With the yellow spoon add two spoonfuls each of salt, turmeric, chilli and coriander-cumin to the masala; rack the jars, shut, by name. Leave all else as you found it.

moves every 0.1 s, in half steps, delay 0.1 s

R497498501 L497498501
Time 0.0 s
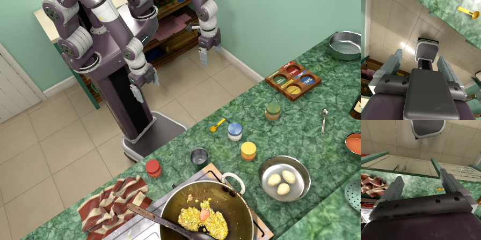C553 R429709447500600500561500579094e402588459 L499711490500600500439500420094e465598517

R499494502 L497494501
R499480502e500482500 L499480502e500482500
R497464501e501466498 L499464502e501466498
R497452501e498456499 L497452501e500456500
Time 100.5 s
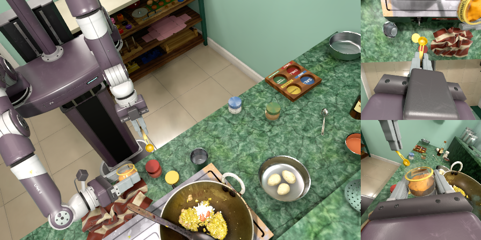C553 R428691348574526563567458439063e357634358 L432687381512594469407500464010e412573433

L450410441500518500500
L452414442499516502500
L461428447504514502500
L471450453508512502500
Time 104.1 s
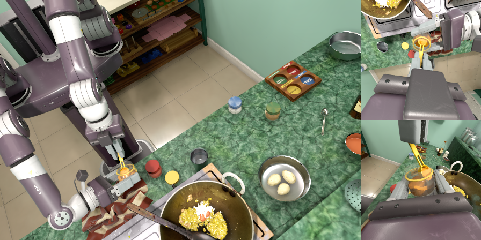C553 R428691348574526563567458439063e357634358 L423674355507595471402500478010e407575425

L494516533440500488500
L494516531440500488500
L494512528440500488500
L496504525449500488500
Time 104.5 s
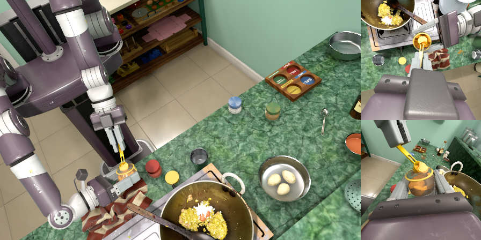C553 R428691349574526563567458439063e357634358 L422678362515572433402500478010e406575433

L496498520461500492500
L496496512478500495500
Re500500500 L498496504492500498500e500510504
hold
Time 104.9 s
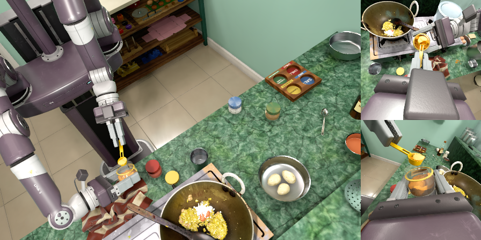C553 R428691348574526562567458439063e357634358 L421678364518558421402500478010e406578433

hold
hold
hold
hold
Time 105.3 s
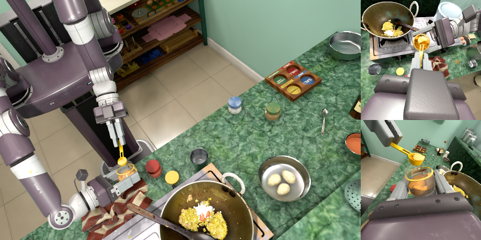C553 R428691348574526562567458439063e357634358 L421678364518558421402500478010e406578433

L506486510500498500500
L518474517500494500500
L548480512500486500500
L579492502500480500500
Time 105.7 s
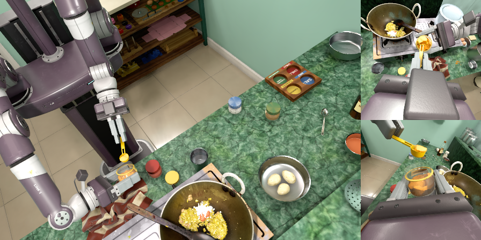C553 R428691348574526563567458439063e357634358 L424674366520558421403500475010e406576436

L595500497500476500500
L599504494500476500500
L592510482497478501500
L583516468495478504500
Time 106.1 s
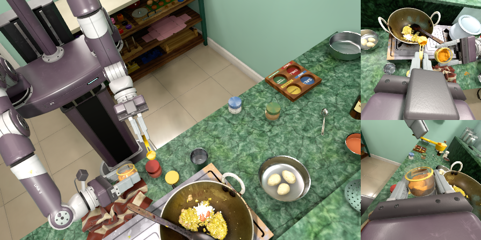C553 R428691348574526562567458439063e357634358 L447676364533558426409499458010e415579434

L570524451494482506500
L557530440493486508500
L548536433491488509500
L541536429489488512500
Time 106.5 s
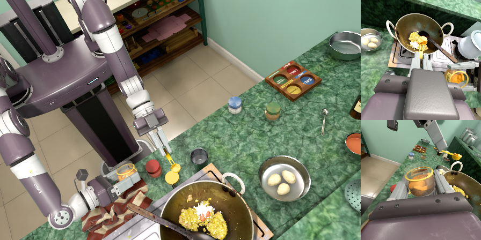C553 R428691348574526562567458439063e357634358 L461682351538557427415491448010e422589424

L535536430482482520500
L527532437475476530500
L510524453461466547500
L496514470448458563500
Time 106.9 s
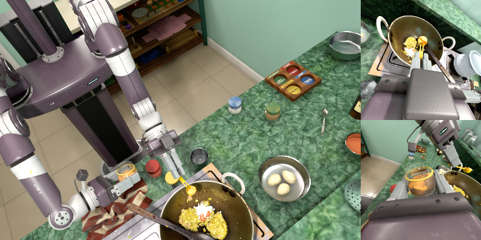C553 R429691348574526562567458439063e357633358 L468690338540552424432461438010e427601415

L489506478441456571500
L490500481440458572500
L495498484441462575500
L500494487441464575500
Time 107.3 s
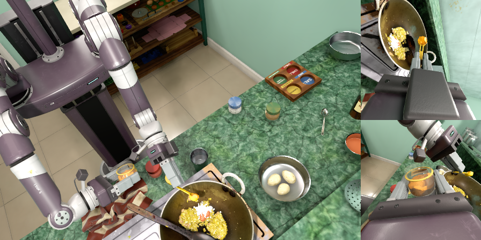C553 R428691348574526562567458439063e357634358 L466691333541538417487413453010e427608412

L504492488443468576500
L507494492442470578500
L509494496439472579500
L512494499439476579500
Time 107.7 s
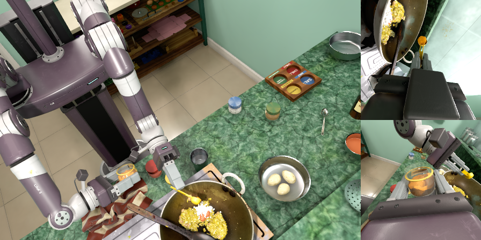C553 R428691348574526562567458439063e357634358 L468690331543524413547412499010e428615410

L517496502439478579500
L518498505440480577500
L517502507447486569500
L514504508456490556500
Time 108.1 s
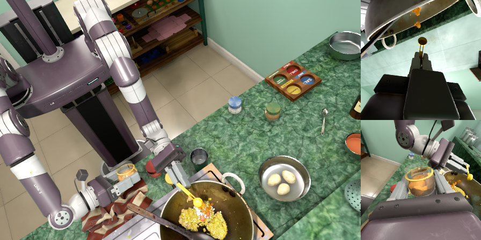C553 R428691348574526562567458439063e357634358 L472690331546510412582459539010e430622410

L506502506473494533500
hold
L499498502
hold
